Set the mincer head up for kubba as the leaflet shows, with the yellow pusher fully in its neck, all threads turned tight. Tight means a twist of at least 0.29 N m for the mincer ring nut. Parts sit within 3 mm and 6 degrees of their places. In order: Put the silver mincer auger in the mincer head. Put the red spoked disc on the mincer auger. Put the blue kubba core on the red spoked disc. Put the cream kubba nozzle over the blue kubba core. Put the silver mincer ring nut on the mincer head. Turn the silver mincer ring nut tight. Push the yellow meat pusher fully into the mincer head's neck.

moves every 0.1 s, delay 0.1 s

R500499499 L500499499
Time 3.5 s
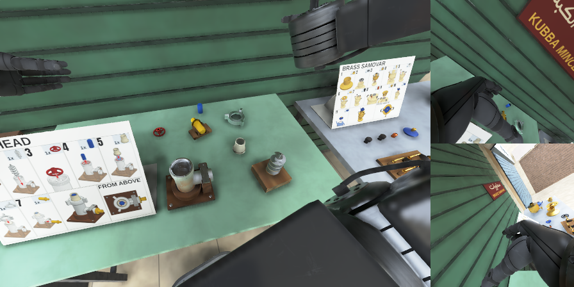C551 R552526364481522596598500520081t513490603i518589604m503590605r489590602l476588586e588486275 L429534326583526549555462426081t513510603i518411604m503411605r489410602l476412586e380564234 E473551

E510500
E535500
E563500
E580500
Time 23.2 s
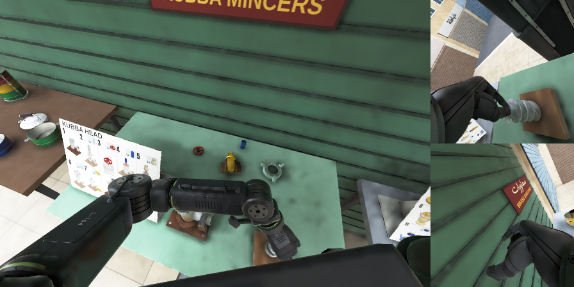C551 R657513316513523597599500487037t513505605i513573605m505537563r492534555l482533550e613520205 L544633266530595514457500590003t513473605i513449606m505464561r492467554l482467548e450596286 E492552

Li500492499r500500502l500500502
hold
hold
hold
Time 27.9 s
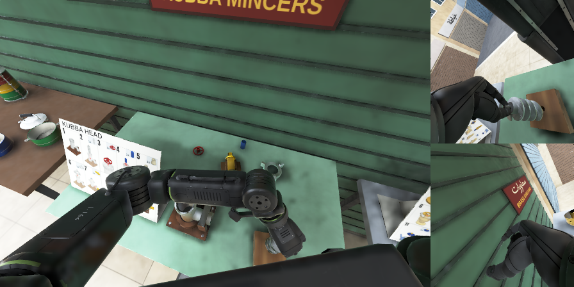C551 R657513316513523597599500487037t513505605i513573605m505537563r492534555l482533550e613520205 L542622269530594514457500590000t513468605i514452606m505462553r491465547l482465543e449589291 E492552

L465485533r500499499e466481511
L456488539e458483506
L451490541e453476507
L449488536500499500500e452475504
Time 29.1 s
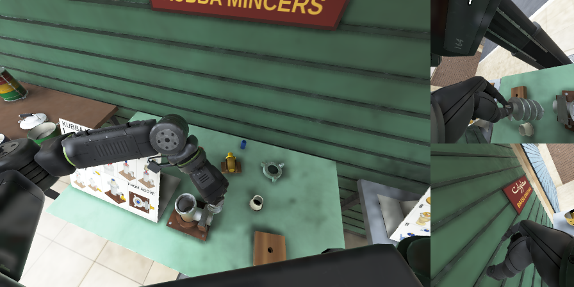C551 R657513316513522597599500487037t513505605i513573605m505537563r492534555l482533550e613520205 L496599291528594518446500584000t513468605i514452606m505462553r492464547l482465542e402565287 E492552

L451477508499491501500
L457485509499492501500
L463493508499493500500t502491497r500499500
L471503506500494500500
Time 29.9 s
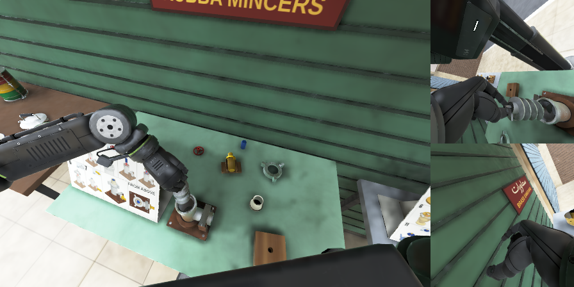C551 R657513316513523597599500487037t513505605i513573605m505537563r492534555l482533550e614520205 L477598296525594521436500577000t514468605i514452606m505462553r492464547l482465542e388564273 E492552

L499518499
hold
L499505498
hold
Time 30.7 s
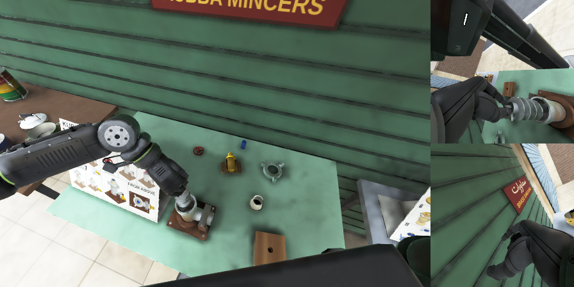C551 R657513316513523597599500487037t513505605i513573605m505537563r492534555l482533550e614520205 L476603296525595521436500577000t514468605i514452606m505462553r492464547l482465542e388566272 E492552

L500501497
L500504496
L500508496
L500510497e499501499
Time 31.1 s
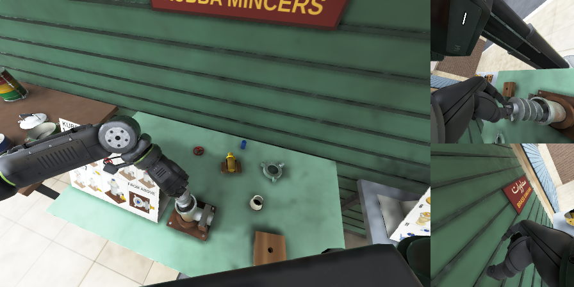C551 R657513316513523597599500487037t513505605i513573605m505537563r492534555l482533550e614520205 L477605295525595521436500577000t514468605i514452606m505462553r492464547l482465542e388566272 E492552

L500510498
L500509498
L499506498
hold
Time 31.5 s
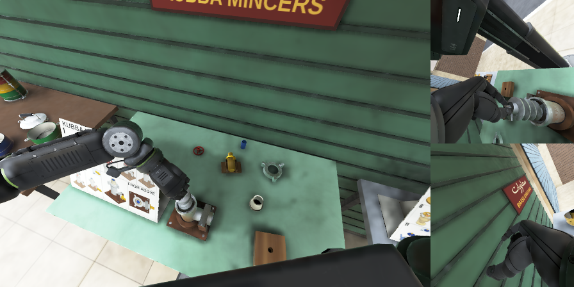C551 R657513316513523597599500487037t513505605i513573605m505537563r492534555l482533550e614520205 L477608295525595521436500577000t514468605i514452606m505462553r492464547l482465542e388567272 E492552

hold
hold
hold
hold
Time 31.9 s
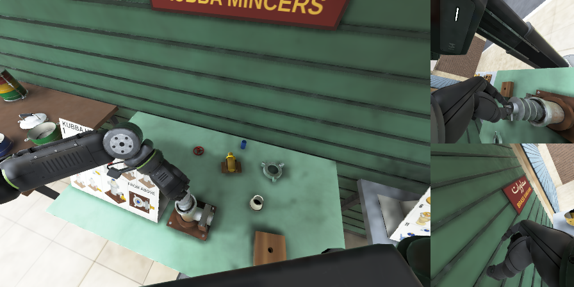C551 R657513316513523597599500487037t513505605i513573605m505537563r492534555l482533550e614520205 L477608295525595521436500577000t514468605i514452606m505462553r492464547l482465542e388567272 E492552

hold
L500500499
L500501500
L500503500
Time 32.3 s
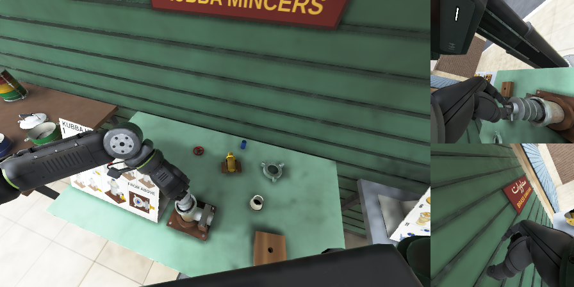C551 R657513316513523597599500487037t513505605i513573605m505537563r492534555l482533550e614520205 L477608295525595521436500577000t514468605i514452606m505462553r492464547l482465542e388567272 E492552

L500504500
L499506499
L499506498
L499507498
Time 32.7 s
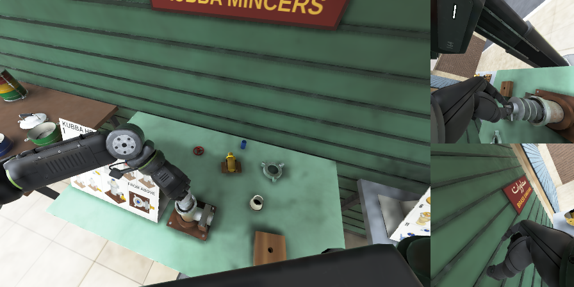C551 R657513316513523597599500487037t513505605i513573605m505537563r492534555l482533550e614520205 L477610295525595521436500577000t514468605i514452606m505462553r492464547l482465542e388568272 E492552

L499507498
L499507499
L499507499
L499507499
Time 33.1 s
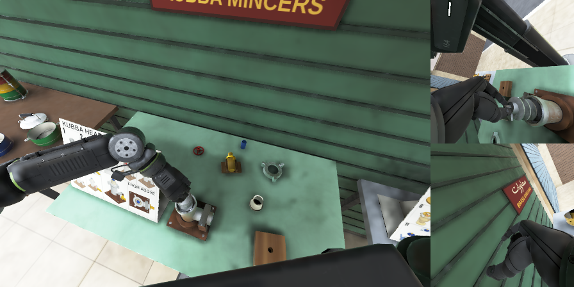C551 R657513316513523597599500487037t513505605i513573605m505537563r492534555l482533550e614520205 L477613295525595521436500577000t514468605i514452606m505462553r492464547l482465542e388569271 E492552

L499507499
L499507499
L499507499
L499506499
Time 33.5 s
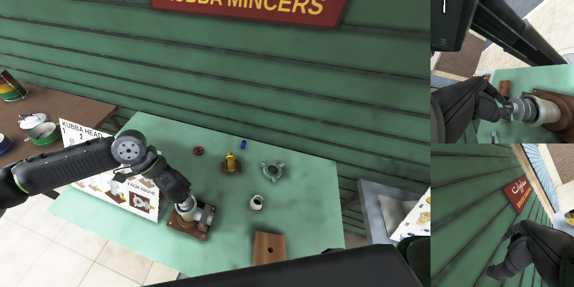C551 R657513316513523597599500487037t513505605i513573605m505537563r492534555l482533550e614520205 L477615296525595521436500577000t514468605i514452606m505462553r492464547l482465542e388570271 E492552

L499506499
L499506499
L499507498
L499507498
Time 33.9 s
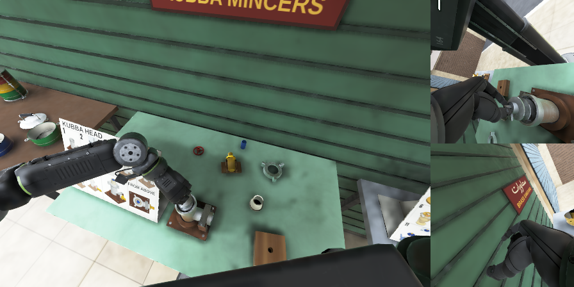C551 R657513316513523597599500487037t513505605i513573605m505537563r492534555l482533550e614520205 L477618296525595521436500577000t514468605i514452606m505462553r492464547l482465542e389571271 E492552

L499507498
L499507499
L498507499
L498507499
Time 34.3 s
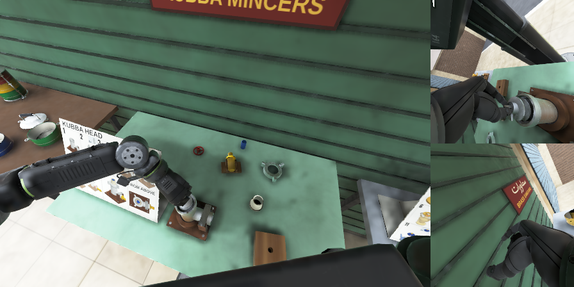C551 R657513316513523597599500487037t513505605i513573605m505537563r492534555l482533550e614520205 L477620296525595521436500577000t514468605i514452606m505462553r492464547l482465542e389573270 E492552

L499506499
L499506499
L499507498
L499507498
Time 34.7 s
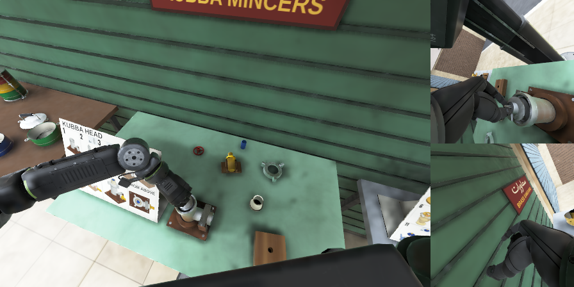C551 R657513316513523597599500487037t513505605i513573605m505537563r492534555l482533550e614520205 L476623296525595521436500577000t514468605i514452606m505462553r492464547l482465542e389574270 E492552

L499507498
L499506499
L499506499
L500507499
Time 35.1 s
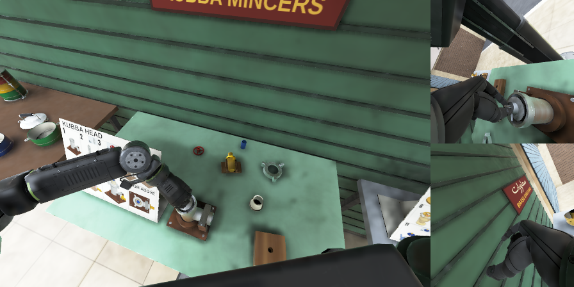C551 R657513316513523597599500487037t513505605i513573605m505537563r492534555l482533550e614520205 L476625296525595521436500577000t514468605i514452606m505462553r492464547l482465542e389575270 E492552

L500507499
L500507499
L499507499
L499507498
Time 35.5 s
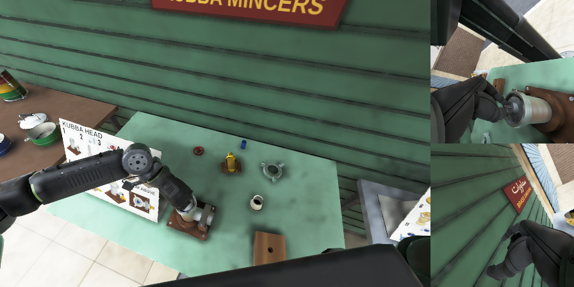C551 R657513316513523597599500487037t513505605i513573605m505537563r492534555l482533550e614520205 L477628296525595521436500577000t514468605i514452606m505462553r492464547l482465542e390576270 E492552

L499507498
L499506498
L499506499
L499505499
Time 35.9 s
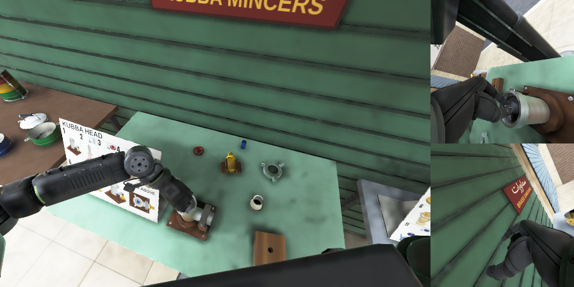C551 R657513316513523597599500487037t513505605i513573605m505537563r492534555l482533550e614520205 L476630296525595521436500577000t514468605i514452606m505462553r492464547l482465542e390577269 E492552

L499504499
hold
L499501499
hold
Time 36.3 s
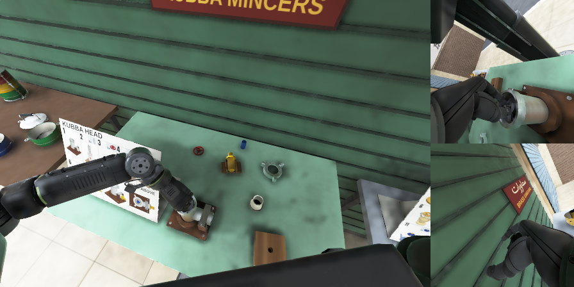C551 R657513316513523597599500487037t513505605i513573605m505537563r492534555l482533550e614520205 L476632296525595521436500577000t514468605i514452606m505462553r492464547l482465542e390577269 E492552

hold
Lt500491497
hold
Lt500496499i500505499
Lt501500500i500501500
Lt500501500i500499500
Lt500501500i500498500
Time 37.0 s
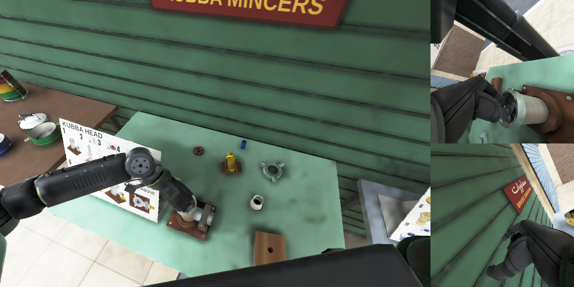C551 R657513316513523597599500487037t513505605i513573605m505537563r492534555l482533550e614520205 L476631296525595521436500577000t514469605i514451606m505462553r492464547l482465542e390578269 E492552

Lt500502500i500498500
Lt500503500i500497500
Lt500508500i500492500m500501504r500501503l500501501
Lt499513500i499487500m500501503l500501504
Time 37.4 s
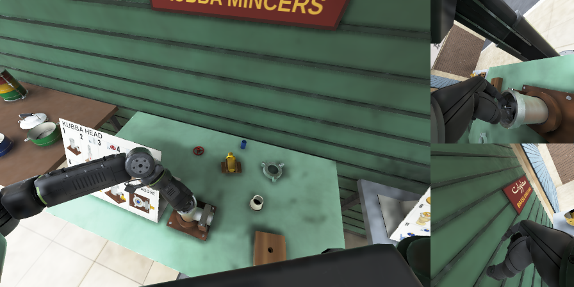C551 R657513316513523597599500487037t513505605i513573605m505537563r492534555l482533550e614520205 L476632296525595521436500577006t514473605i514447606m505463554r492464547l482466543e390578269 E492552

Lt499517500i499484500m500501506r500502506
Lt499518499i499483499m500500505r500500503l501501505
Lt499519499i499484499m500500505r500500503
Lt499522499i499481499m500500503r500500502l500500503
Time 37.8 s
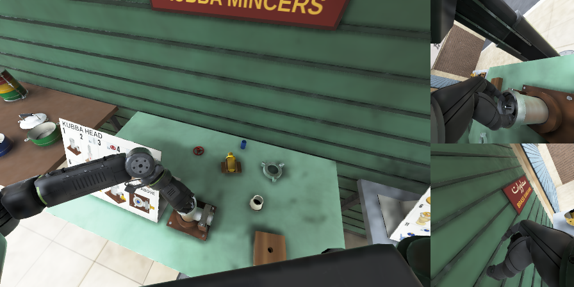C551 R657513316513523597599500487037t513505605i513573605m505537563r492534555l482533550e614520205 L476632296525595521436500577017t513481604i514439605m505463560r492465552l482467548e390578269 E492552

Lt500525499i499479499m500500502
L499500499t500528499i499476498r500500501l500500501
Lt500531498i499473497r500500501
Lt500534497i499470497
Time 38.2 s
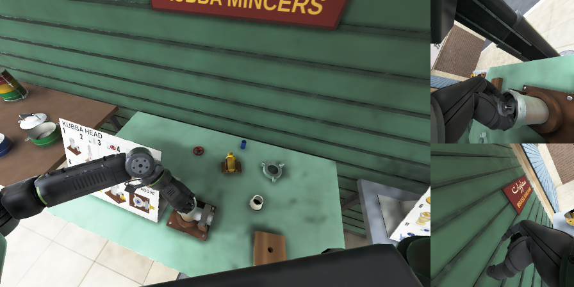C551 R657513316513523597599500487037t513505605i513573605m505537563r492534555l482533550e613520205 L476631296525595521436500577018t513482604i514439605m505464562r492465554l482467550e390578269 E492552

Lt500537496i499467496r500501501
Lt499539494i498464495
Lt500541492i499462493
Lt500541492i498459491
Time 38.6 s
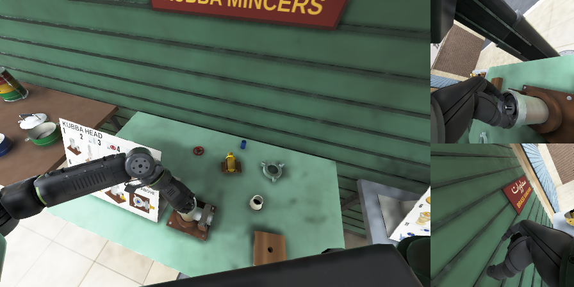C551 R657513316513523597599500487037t513505605i513573605m505537563r492534555l482533550e614520205 L476631296524595521435500576017t513481606i513439605m505464562r492466555l482467550e390577269 E492552

Lt501540493i499457490
Lt501538493i499456490
Lt503537494
Lt503535494
Lt504535495
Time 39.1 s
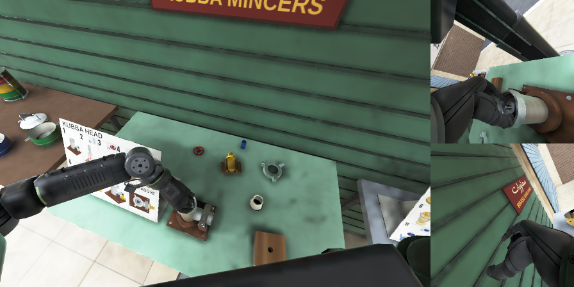C551 R657513316513523597599500487037t513505605i513573605m505537563r492534555l482533550e614520205 L476631296525595521436500577017t513480605i514437606m505463562r492466555l482467550e390577269 E492552

Lt504534495
Lt505532496
Lt503530496i498458489
Lt501528497
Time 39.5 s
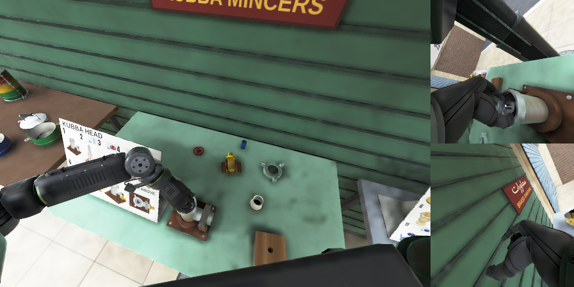C551 R657513316513523597599500487037t513505605i513573605m505537563r492534555l482533550e614520205 L476631296525595520436501577016t514479604i514437606m505463562r492466555l482467550e390577269 E492552

Lt501529497
hold
Lt501529498
hold
hold
Lt501528498
Lt501529498
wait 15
L501500497
L500493497
L500482497e496489502
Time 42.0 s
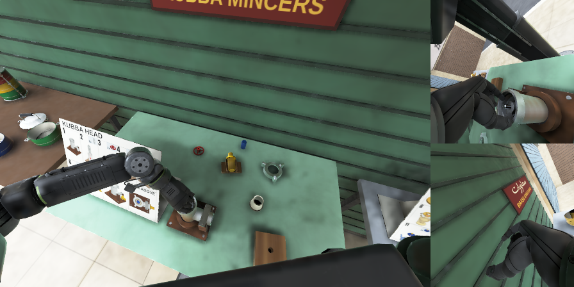C551 R657513316513523597599500487037t513505605i513573605m505537563r492534555l482533550e614520204 L476631296525595520436501577016t514479602i513436606m505463562r492466555l482467550e390577269 E492552

L490471494
L473467488
L454474485500499499500t497501501i500508502
L439484483t498493503i501524508
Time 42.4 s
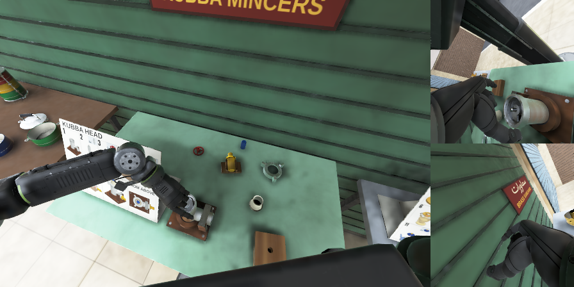C551 R657513316513522597599500487037t513505605i513573605m505537563r492534555l482533550e613521205 L469622294525595521435500576061t514506601i512400598m505463562r492466555l482467550e384571265 E492552

L431492481t499492503i501524508
L428495479500500499500t501495501
L428496475t500498500i500506501
L430495471501499500500
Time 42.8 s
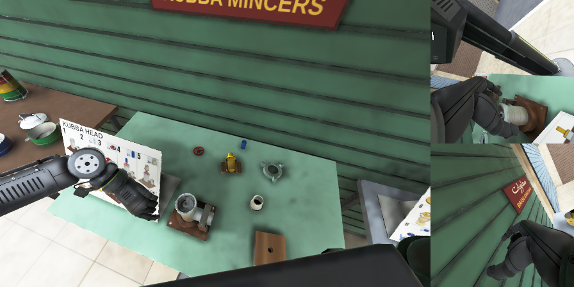C551 R657513316513523597599500487037t513505605i513573605m505537563r492534555l482533550e614521205 L448620288526594521435501576041t513497604i513423605m505463562r492466555l482467550e374563246 E492552

L433496468
L437497467501500501500
L445499469500501501500
L455500472499502502500
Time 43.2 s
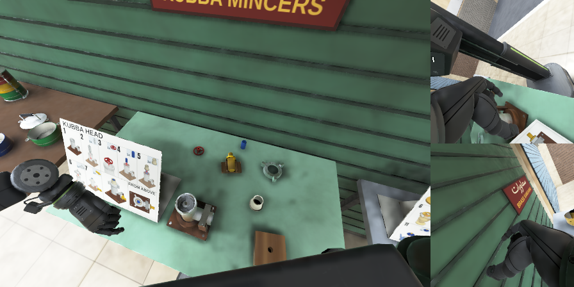C551 R657513316513522597599500487037t513505605i513573605m505537563r492534555l482533550e614521205 L427619278526594523435500576041t512497604i513425605m505463562r492466555l482467550e370553227 E492552

L469501478
L482501486498501501500
hold
hold
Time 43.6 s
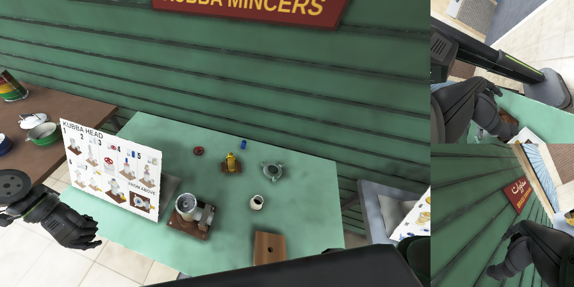C551 R657513316513522597599500487037t513505605i513573605m505537563r492534555l482533550e614521205 L419619273525594521435500576041t512497604i513425605m505463562r492466555l482467550e370548221 E492552

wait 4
L500500500
L501500501
hold
hold
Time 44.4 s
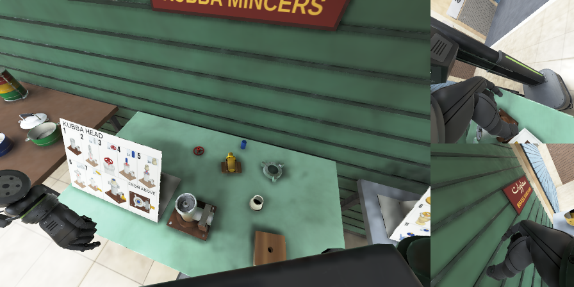C551 R657513316513522597599500487037t513505605i513573605m505537563r492534555l482533550e614521205 L419619273525595521436500576041t512497604i513425605m505463562r492466555l482467550e370549221 E492552

hold
hold
R500502499 L500502499
R500508499e500509500 L500509499e500509500
R500518499e500518500 L500518499e500518500
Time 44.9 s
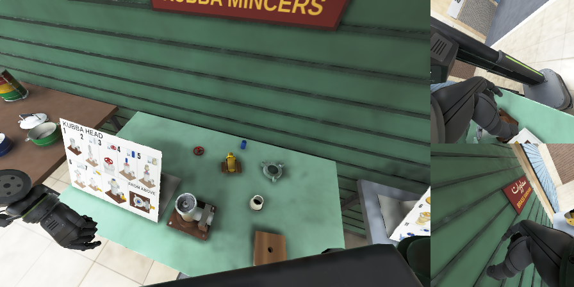C551 R657514316513522597599500487037t513505605i513573605m505537563r492534555l482533550e614521205 L419620273525595521436500576041t512497604i513425605m505463562r492466555l482467550e370549221 E492552

R500527500e500526500 L500527500e500526500
R500531500e501530500 L499531500e500530501
R500532500e501531500 L499532500e500530501
R499527499e500528500 L500527500e500528499
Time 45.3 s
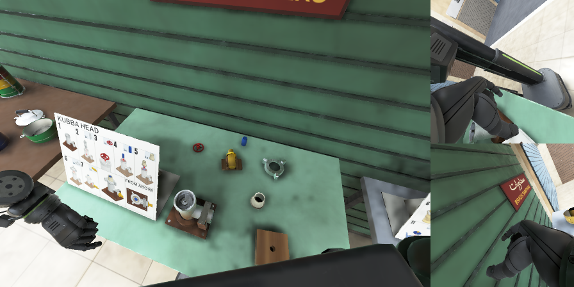C551 R657514316513522597599500487037t513505605i513573605m505537563r492534555l482533550e614521205 L419621273525595521436500576041t512497604i513425605m505463562r492466555l482467550e370549222 E492552

R499518499e499521500 L500518499e500523498
L500509499
R500503499
hold
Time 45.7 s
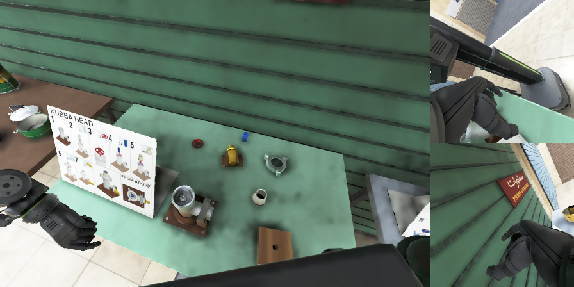C551 R657513316513523597599500487037t513505605i513573605m505537563r492534555l482533550e614520205 L419619273525595521435500576041t512497604i513425605m505463562r492466555l482467550e370549221 E492552

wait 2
R499501501500499501500
R495504506501497503500
R487511515502493508500
R476519526503488515500
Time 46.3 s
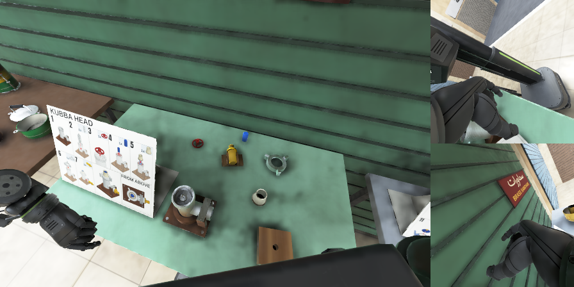C551 R656514317511522597599502488037t513505605i513573605m505537563r492534555l482533550e615521206 L419619273525595521436500576041t512497604i513425605m505463562r492466555l482467550e370549221 E492552

R464527536505483523500e510504517
R450533545506478531500e513506522
R436537551508474539500e515508528
R423537554509471547500e518514534
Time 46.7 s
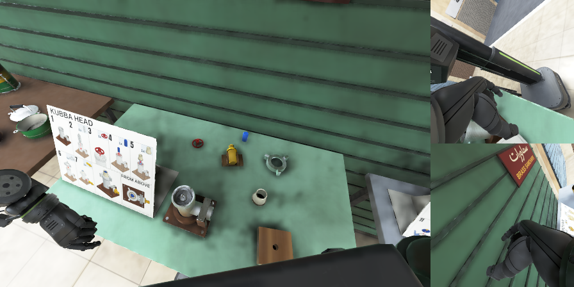C551 R644522329487516598596527508037t513505605i513573605m505537563r492534555l482533550e619523213 L419619273525595521435500576041t512497604i513425605m505463562r492466555l482467550e370549221 E492552

R412533554510470555500e518515539
R405527551510471563500e518519544
R402521546509473570500e517523548
R405514541506476576500e515527553
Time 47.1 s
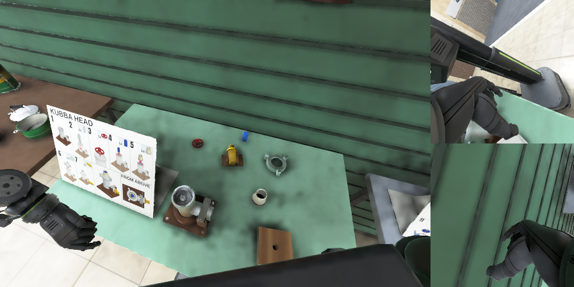C551 R615532346455486588556573540037t513505605i513573605m505537563r492534555l482533550e624528226 L419619273525595521436500576041t512497604i513425605m505463562r492466555l482467550e370549221 E492552

R412511538502481581500e512528556
R422511536496487585500
R434518535489493587500e504534560
R443529535482499586500e499538560
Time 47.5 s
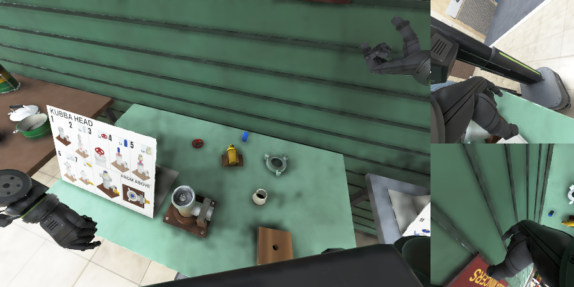C551 R588535359470447579471584545037t513505605i513573605m505537563r492534555l482533550e628537244 L419620273525595521436500576041t512497604i513425605m505463562r492466555l482467550e370549221 E492552

R449544533473504583500
R450561529465508577500
R448577521457510570500
R443589510451511561500
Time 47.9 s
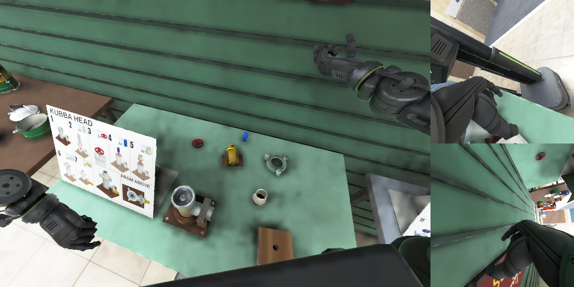C551 R573549370517466592413538530037t513505605i513573605m505537563r492534555l482533550e625550262 L419619273525595521435500576041t512497604i513425605m505463562r492466555l482467550e370549221 E492552

R437596495446510552500
R433596480444509543500
R431590466444507534500
R432580455447504526500
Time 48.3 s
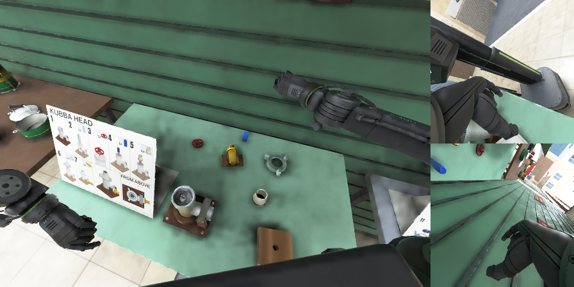C551 R554581369529536589405500531038t513505605i513573605m505537563r492534555l482533550e618561276 L419619273525595521436500576041t512497604i513425605m505463562r492466555l482467550e370549220 E492552

R437568448451502520500
R445555446456500514500
R455541450463499510500
R465529457471498506500
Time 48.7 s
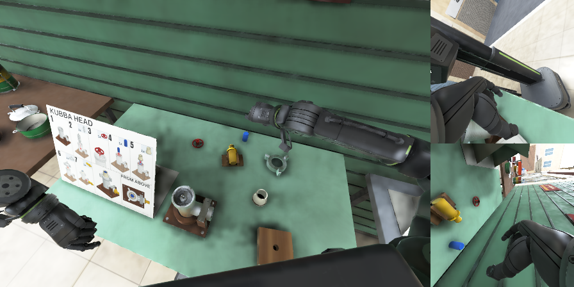C551 R534605353518581556407496535038t513505605i513573605m505537563r492534555l482533550e612568284 L419619272525595521436500576041t512497604i513425605m505463562r492466555l482467550e371549220 E492552

R475519467479498504500
R485511478487499502500
R493505488493499501500
hold
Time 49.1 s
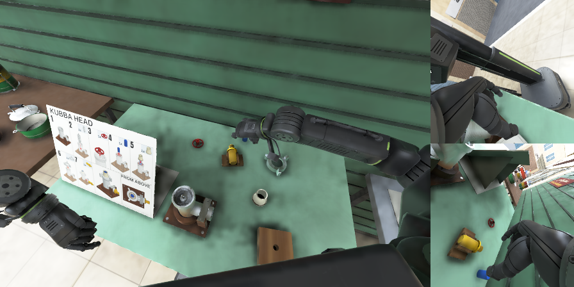C551 R525611342513592537406500534038t513505605i513573605m505537563r492534555l482533550e609570287 L419619272525595521436500576041t512497604i513425605m505463562r492466555l482467550e371549220 E492552

hold
hold
hold
hold
hold
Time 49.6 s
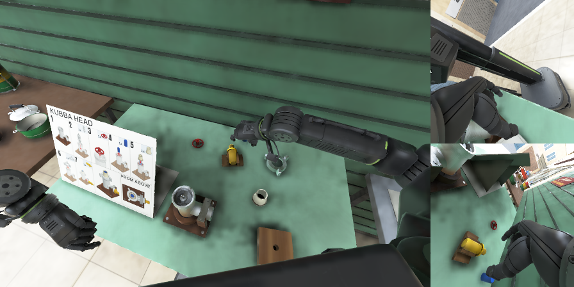C551 R525612342513593535406500534038t513505605i513573605m505537563r492534555l482533550e609570287 L419619273525595521436500576041t512497604i513425605m505463562r492466555l482467550e371549221 E492552

R502500500
hold
R502500500
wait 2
R490505506
R477511514
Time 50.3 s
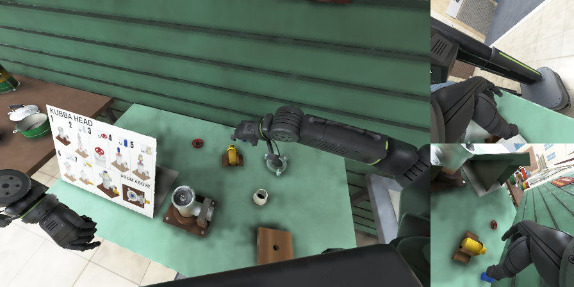C551 R525612342513593535406500534038t513505605i513573605m505537563r492534555l482533550e608571287 L419619273525595521436500576041t512497604i513425605m505463562r492466555l482467550e371549221 E492552

R462518524
R451522530
R445525534
R442526535
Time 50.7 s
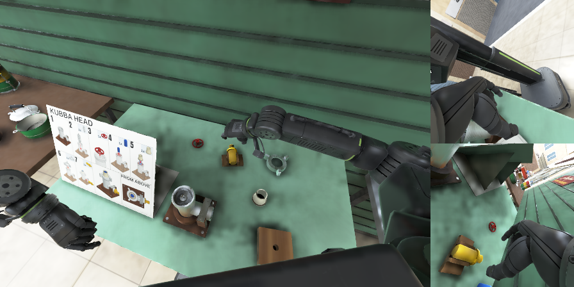C551 R514618350513593535406501534037t513505605i513573605m505537563r492534555l482533550e595578297 L419619273525595520436500576041t512497604i513425605m505463562r492466555l482467550e371549221 E492552

R441526535501500501500
R441525535
R442526534
R446527532
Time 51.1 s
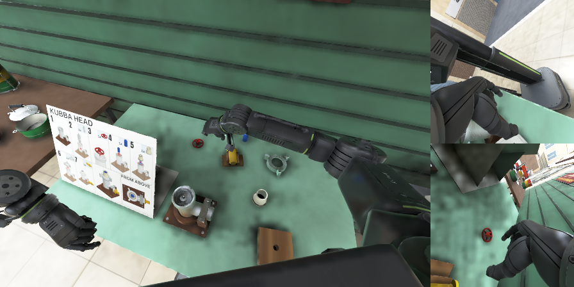C551 R495626362513593534406500534037t513505605i513573605m505537563r492534555l482533550e574584305 L420619272525595521436500576041t512497604i513425605m505463562r492466555l482467550e371549220 E492552

R458530525
R471532517
R485530509
R494524504
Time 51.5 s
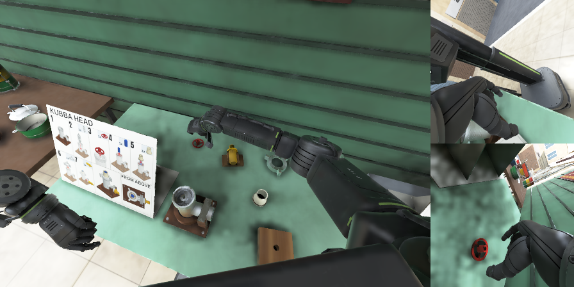C551 R482636369513593534406500534038t513505605i513573605m505537563r492534555l482533550e559586306 L420619272525595520436500576041t512497604i513425605m505463562r492466555l482467550e371549220 E492552

R499515501
hold
hold
hold
